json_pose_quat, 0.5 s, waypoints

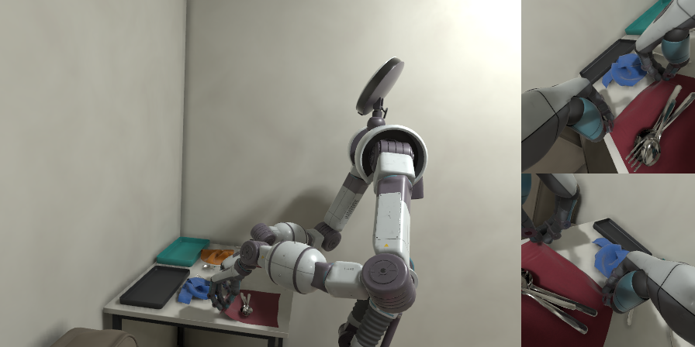R 572 143 20, 0 -1 -100, 98 20 0, 0, tips 22 52 151, 30 69 154, 6 68 153. L 554 330 49, 0 0 -100, -98 19 0, 0, tips 22 -52 150, 29 -69 153, 6 -68 152. Base. Camera 266 1489 704, 16 -98 -14, -98 -17 6
{"right": {"position": [0.572, 0.143, 0.020], "rotation": [0.001, 0.633, 0.775, -0.002], "gripper": 0.000, "thumb": [0.022, 0.052, 0.151], "index": [0.030, 0.069, 0.154], "middle": [0.006, 0.068, 0.153]}, "left": {"position": [0.554, 0.330, 0.049], "rotation": [0.001, 0.638, -0.770, -0.001], "gripper": 0.000, "thumb": [0.022, -0.052, 0.150], "index": [0.029, -0.069, 0.153], "middle": [0.006, -0.068, 0.152]}, "base": [0.000, 0.000, 0.000]}

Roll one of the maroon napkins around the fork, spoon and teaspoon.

{"right": {"position": [0.565, 0.143, 0.041], "thumb": [0.023, 0.064, 0.147], "index": [0.029, 0.058, 0.150], "middle": [0.006, 0.066, 0.152]}, "left": {"thumb": [0.024, -0.059, 0.147], "index": [0.029, -0.060, 0.150], "middle": [0.006, -0.068, 0.151]}}
